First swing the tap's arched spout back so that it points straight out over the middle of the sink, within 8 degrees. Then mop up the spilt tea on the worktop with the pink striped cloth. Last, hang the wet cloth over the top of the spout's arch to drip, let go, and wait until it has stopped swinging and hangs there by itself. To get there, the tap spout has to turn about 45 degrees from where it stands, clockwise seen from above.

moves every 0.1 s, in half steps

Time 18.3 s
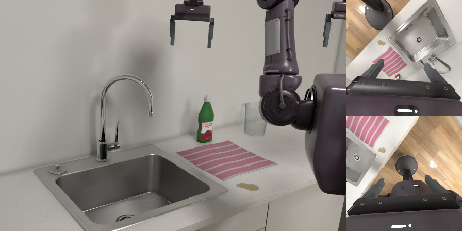C517 R635535558500600500599500484110e698497510 L522545590500600500401500516110e574498535

R502500496 L502498496
Le493498495
Le485492479
Le482490471
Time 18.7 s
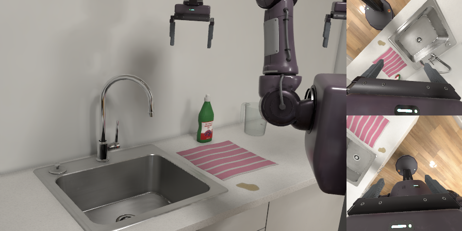C517 R635536558500600500599500484110e697497511 L522545590500600499401500516110e573497532

Le486492470
Le492494473
R503498497 L498504504499506502465
L489516517497518507500e488502502
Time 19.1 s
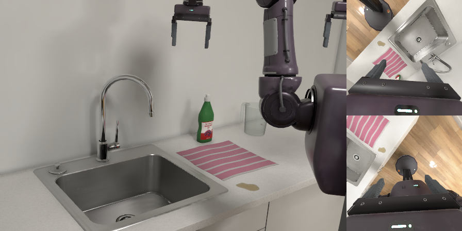C517 R635535557500600500599500484110e698497511 L521546591499600499402499520089e571496527

L479528530493528510500e489502506
L474532535493532510500
L474534535493534510500
L475534533493534512500
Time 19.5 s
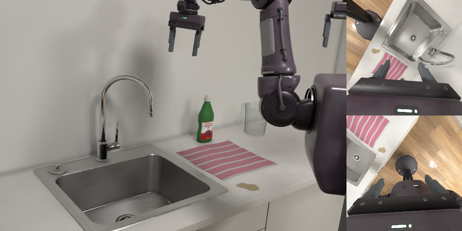C517 R635535558500600500599500484110e697497511 L515553599490599494410494544075e569497531

L475534533493534512500
L475532533493534512500
L474532535495534513500
L474532535495534513500
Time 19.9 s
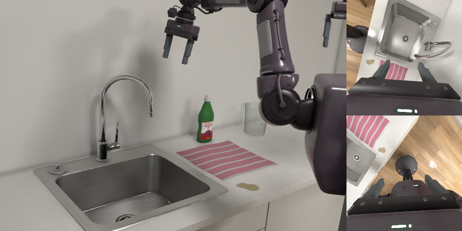C517 R635535558500600500599500484110e698497510 L509561608479598492425490566075e568500538

L473532534493534512500
L473532534493534512500e506520537
L473534534493534512500e510518533
L473534532493534512500e509518534
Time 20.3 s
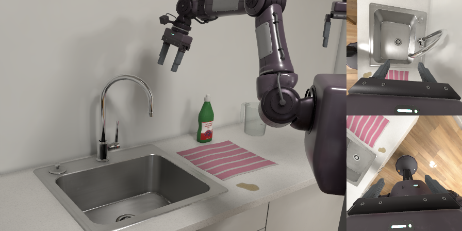C517 R635535558500600500599500484110e698497511 L502569616469595492446489584075e569504545

L470534529493534510500e508520534
L468536524493534510500e508522534
L466538518493534512500e508524532
L465540516495534513500e505522530
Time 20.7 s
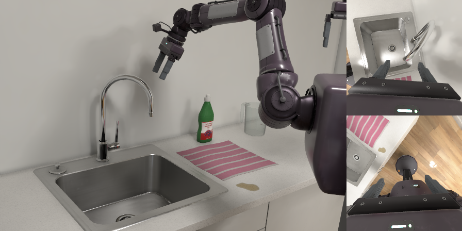C517 R635535557500600500599500484110e698497510 L495578622460591496471491595075e571508552

L464540513495534513500
L462540508493534512500
L462540503493534510500
L464540504493534510500
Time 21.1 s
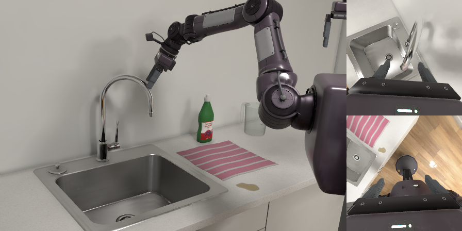C517 R635535558500600500599500484110e698497510 L486588624452588503498496600075e571512557

L466536503493532510460
L470532505493528510460
L480520502497520507460
L494508500
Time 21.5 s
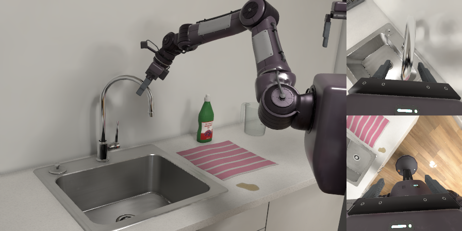C517 R635535558500600500599500484110e698497510 L480594626448585508516500599067e570516560

hold
L504496495499500502460
hold
hold
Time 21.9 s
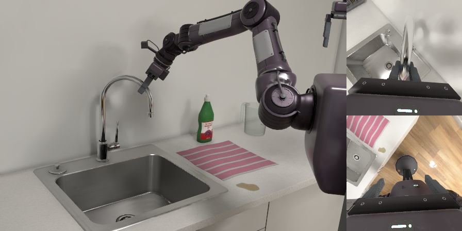C517 R635535557500600500599500484110e698497510 L480594626447585508516500599023e570516561

L502498496500500500494
hold
L502498496503498499493
L501498498503498499504
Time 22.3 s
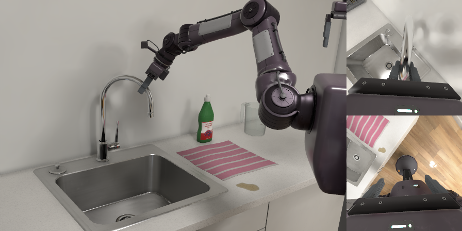C517 R635535558500600500599500484110e698497510 L480594626448585508517501599023e570516561

hold
hold
L498498484502508501500
L495498472502518501500
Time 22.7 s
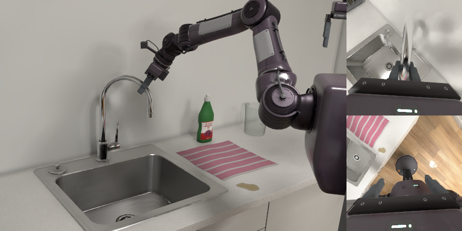C517 R635535558500600500599500484110e698497510 L480594624448585511521500598023e570515560

L491498464502524501500
L489498459503526499500
L487498458501528498500
L486498457500530500500
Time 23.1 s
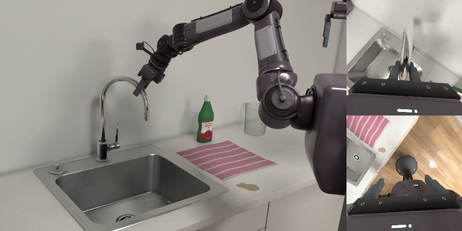C517 R635535557500600500599500484110e698497510 L477594616452585523543500590023e570510554

L481498457500530500500
L481498457501532498500
L479498458501532498500e462490473
L475498461500530500500e458492476
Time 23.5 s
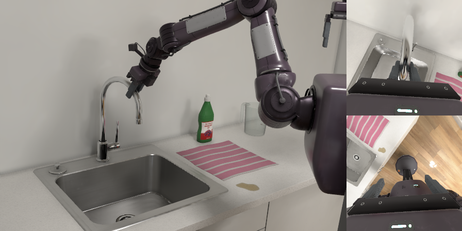C517 R635535558500600500599500484110e698497510 L472594609459584534564500577023e564507549

L474498463500530500500
L477498466501528498500
L479498472501524498500
L482498475500520500500
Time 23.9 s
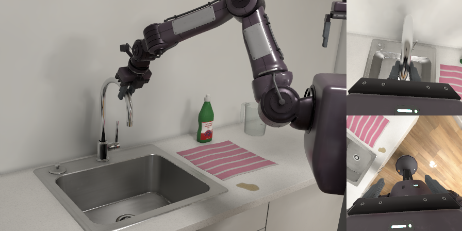C517 R635535558500600500599500484110e698497510 L466594603467584542579500561023e556506544

L490498483
L500498489501502498500
hold
hold
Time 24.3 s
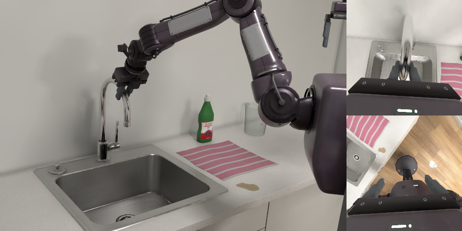C517 R635535558500600500599500484110e698497510 L465594602468584544581500558023e553507543

L502496494500500500500
hold
hold
hold
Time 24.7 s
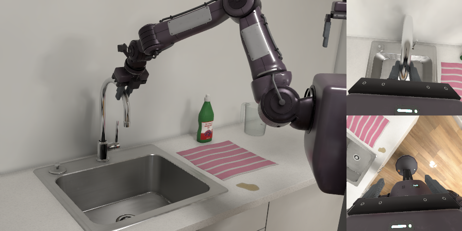C517 R635535558500600500599500484110e698497510 L465594602469584544582500558023e553507543

L504496495500498500537
hold
hold
hold
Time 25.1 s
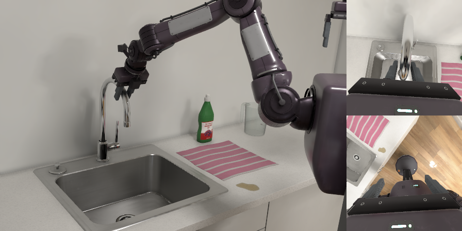C517 R635535557500600500599500484110e698497510 L465594602468584544581500558041e553507543

hold
hold
hold
L509488489499496497500
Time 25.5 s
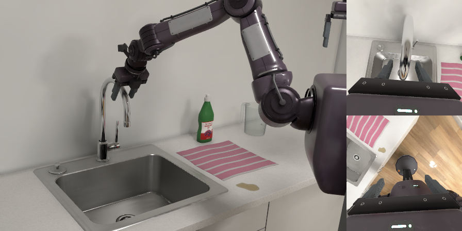C517 R635535558500600500599500484110e698497511 L465594602468584543581500559060e553507543

L521472472498494495500e524490495
L532450455496490494500e543484496
L543438444495488491500e556484500
L562450450494486489500e565486499
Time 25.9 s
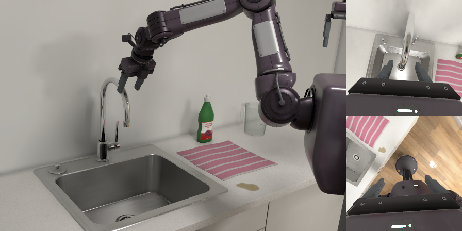C517 R635535557500600500599500484110e698497510 L473584592470587538576498565060e563503542

L578478464492486488500e571488497
L585512488491486490500e566496504
L585542510493486491500
L584558518494484489500
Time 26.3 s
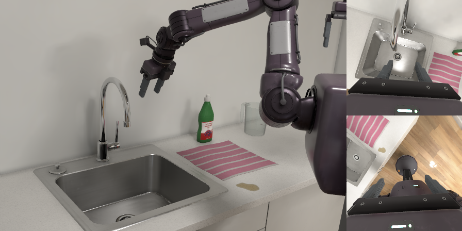C517 R635535558500600500599500484110e698497511 L491588591473591530568496574060e578502543

L583560520494484489500
L583558520493486491500
L582558517493486491500
L584558516494486489500e527512514
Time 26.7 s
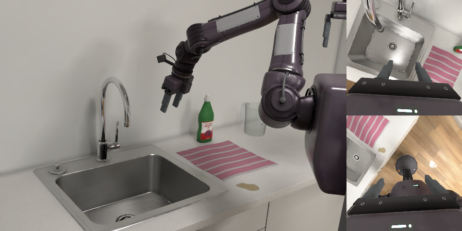C517 R635535558500600500599500484110e698497511 L509602596477595522558495581060e588505547

L584556518494486489500e521512511
L581558519494486489500e522516516
L578562520493486491500e517518520
L578564520493486491500
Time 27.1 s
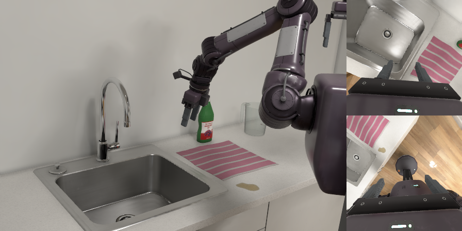C517 R635535557500600500599500484110e698497511 L527616601482597515548495587060e593508550

L577566517494486489485
L575568517494486489500
L572570515495486491500
L569572516495486491500
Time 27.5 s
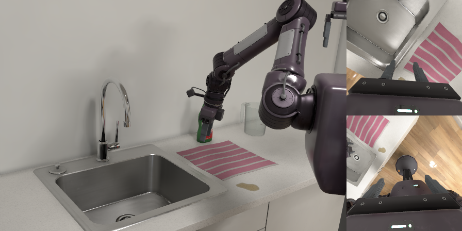C517 R635535557500600500599500484110e697497511 L543632605488599509538496592045e595514556

L567576515494486489500e505544544
L562578513496484490500e513558547
L560580512496486490500e517564546
L555580513496486490500e518570545
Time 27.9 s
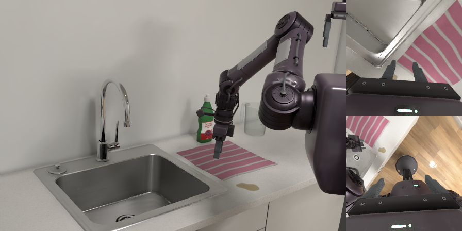C517 R635535558500600500599500484110e697497511 L556650609496600503527498596045e597525565

L550578510495486491500e515572541
L539562506494490493500e514562530
L525542502498494495500e505542519
L513522499e498520510
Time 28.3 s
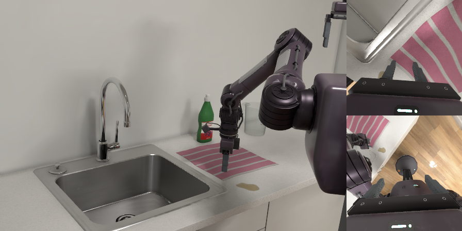C517 R635535558500600500599500484110e697497510 L564663610500600500520500598045e600538572

L505504498501498498500e496508505
L501498498
hold
hold
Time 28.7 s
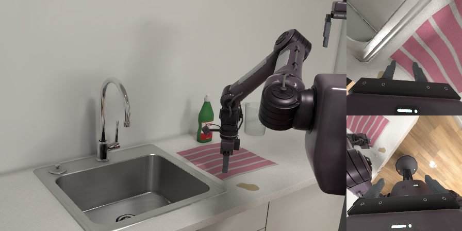C517 R635535557500600500599500484110e698497510 L564663610501600500519500598045e600538572

hold
L502496496
hold
L502496496
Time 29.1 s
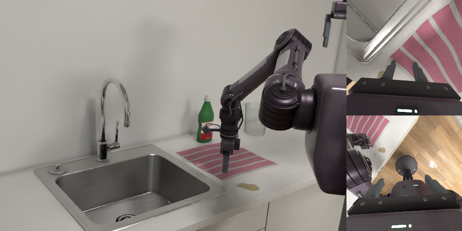C517 R635535558500600500599500484110e698497510 L564663610501600500519500598045e600538572

hold
hold
hold
L501502498
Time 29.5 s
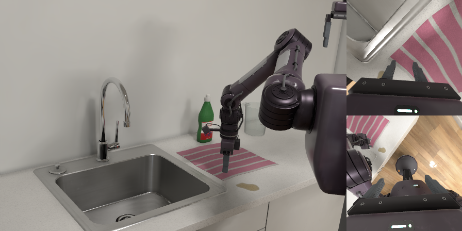C517 R635535558500600500599500484110e698497510 L564663610501600500519500598045e600538572

L496506498
L494508498499502502500
L494508498
L496508498
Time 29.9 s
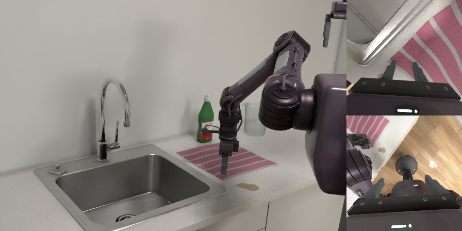C517 R635535558500600500599500484110e698497510 L563665610500600499520501598045e600540573

L496508498
L497508497502500501500e504516506
L497508497e507518505
L499508497e502516505
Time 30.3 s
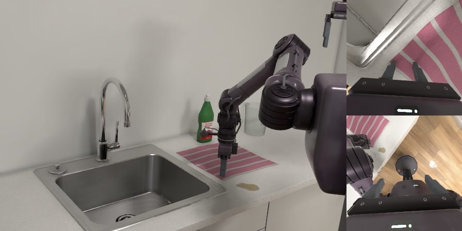C517 R635535557500600500599500484110e697497510 L562667610500600500520500598045e600542574

L501508498e502516505
L501508498e502514505
L502510496e500514504
L502510496
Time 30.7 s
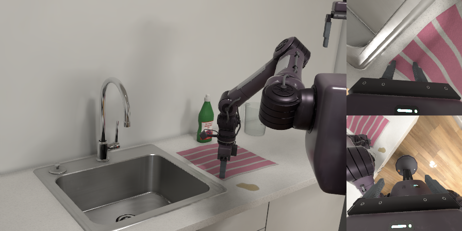C517 R635535557500600500599500484110e697497510 L562669610500600500520500598045e601545574

L501498498
hold
hold
hold
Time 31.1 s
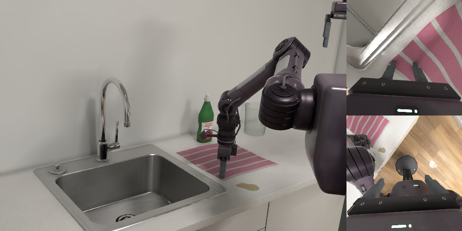C517 R635535558500600500599500484110e697497511 L561669610500600500520500598045e601545574

hold
hold
hold
L502500496
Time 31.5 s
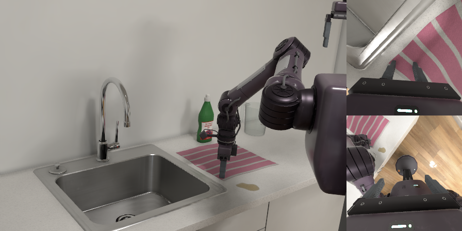C517 R635535557500600500599500484110e697497510 L562669610500600500520500598045e601545574

L503502497500502500460
L503502497500502500490
L502502496501500498490
L502502496501500498490
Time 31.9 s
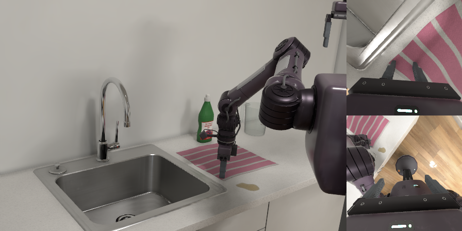C517 R635535557500600500599500484110e697497510 L562669610500600500521500598043e601545574

hold
L503502499502500501490
L503504499502500501490
L503504499500500500490
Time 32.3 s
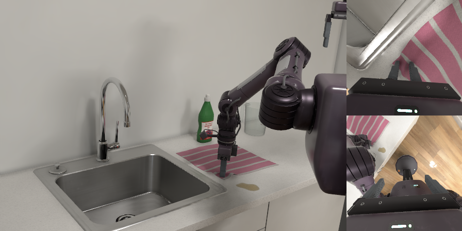C517 R635535557500600500599500484110e697497511 L562669610500600500521500598019e601545574

L501502498500500500490
L500502500501500498492
L500502500501500498492
L501504498
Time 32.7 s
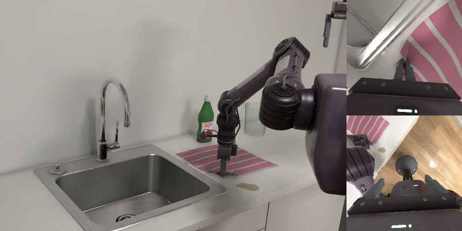C517 R635535557500600500599500484110e697497511 L562669610500600500521500598006e601545575

L501502498502500501495
hold
hold
hold
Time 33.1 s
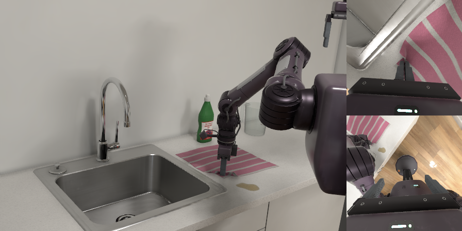C517 R635535557500600500599500484110e697497511 L562669610500600500521500598002e601545574

L501504498
hold
hold
L509480493498500495500
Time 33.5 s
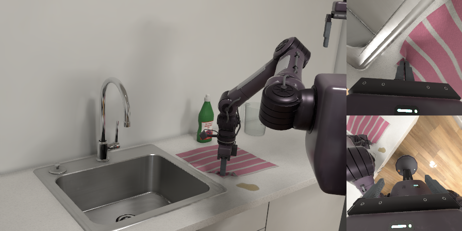C517 R635535557500600500599500484110e697497511 L562668610501600500521500598002e601545574

L520458484493500491500
L533438473489500485500
L552430459486500481500
L569444445485500479500
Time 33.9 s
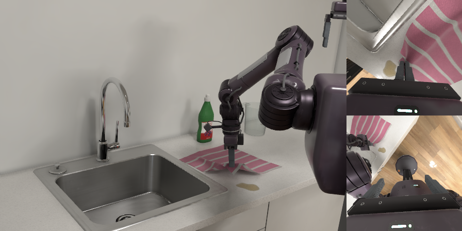C517 R635535558500600500599500484110e698497510 L571656604513599492521505598002e601536570

L583470437483500478500
L581500441483500478500
L572526448485500479500
L555544458488500482500e497538523
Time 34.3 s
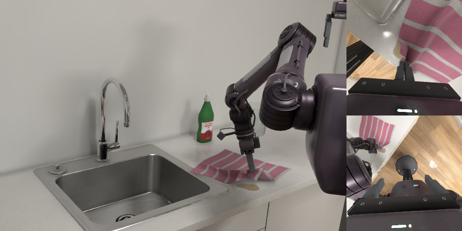C517 R636535557500600500599500484110e698497511 L587658591528594481522513597002e602533569

L539550469489500485500e502554527
L529546478492500488500e496552524
L518536484495498491500e491544520
L508520491496500494500
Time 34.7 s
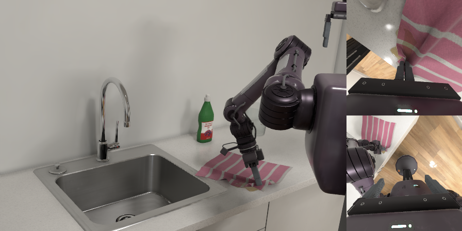C517 R635535558500600500599500484110e697497510 L593667587536590475523517596002e601543574

hold
L501498498500500500500
hold
hold
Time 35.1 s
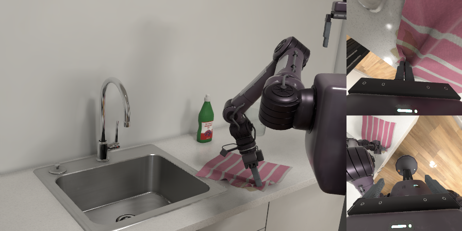C517 R635535557500600500599500484110e697497510 L593667587536590475523517596002e601545574

L502500494
L499498478
L491498459502500501500
L478498460
